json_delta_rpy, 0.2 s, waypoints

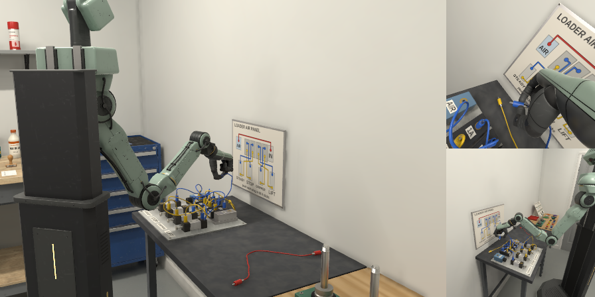R 665 -289 141, 16 -11 -98, 90 -40 19, 1, tips 21 40 129, 25 66 131, 8 54 76, -14 52 67. Base. Camera -1187 -768 651, 95 24 -19, 25 -97 0

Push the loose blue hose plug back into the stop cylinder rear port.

{"arm": {"position": {"x": -22.3, "y": 22.2, "z": 36.2}, "rotation": {"roll": -11.6, "pitch": 3.3, "yaw": -4.4}, "grip": 0.00, "thumb": {"thumb_x": 2.7, "thumb_y": 14.5, "thumb_z": -7.4}, "index": {"index_x": 3.0, "index_y": -14.3, "index_z": -8.4}, "middle": {"middle_x": 0.0, "middle_y": -0.2, "middle_z": 0.3}, "ring": {"ring_x": 0.0, "ring_y": -0.6, "ring_z": -0.1}}, "base": {"forward": 0.1, "left": 0.0, "turn_left": 0.0}}
